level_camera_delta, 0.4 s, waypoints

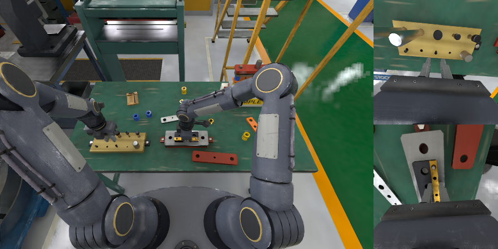R -1 705 387, 0 100 0, 0 0 -100, 16. L -360 655 355, 0 100 0, 100 0 0, 24. Base. Head 0 56. Camera 764, 0 83 56, 100 0 0

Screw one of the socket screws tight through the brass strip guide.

R501497499500500500514 L499504500500499500500 B499500500
